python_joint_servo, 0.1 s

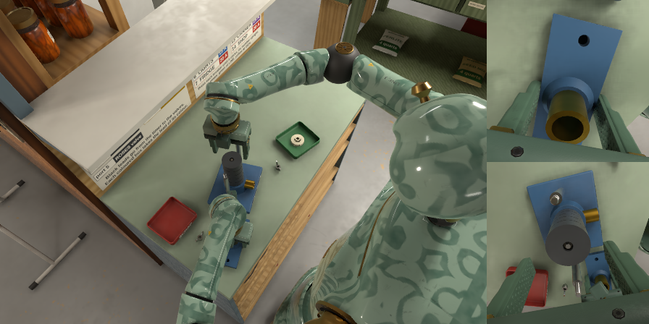R joints 95 13 -90 79 -125 110 -84, 501 -28 208, 0 0 -100, -90 -43 0, 76. L joints 46 29 -67 107 89 -119 42, 381 115 13, 0 0 -100, -91 -42 0, 58. Torso joints 393. Base. Camera 126 295 942, 38 -37 -85, -76 -65 -5
right.servo_j([1.658, 0.219, -1.570, 1.383, -2.185, 1.918, -1.467])
right.gripper.move(0.076)
left.servo_j([0.803, 0.512, -1.173, 1.873, 1.560, -2.081, 0.738])
left.gripper.move(0.058)
torso.move(0.393)
base.move(0.000, 0.000, 0.000)

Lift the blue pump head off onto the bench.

right.servo_j([1.634, 0.220, -1.575, 1.385, -2.195, 1.896, -1.456])
left.servo_j([0.806, 0.512, -1.173, 1.876, 1.562, -2.084, 0.742])
left.gripper.move(0.048)
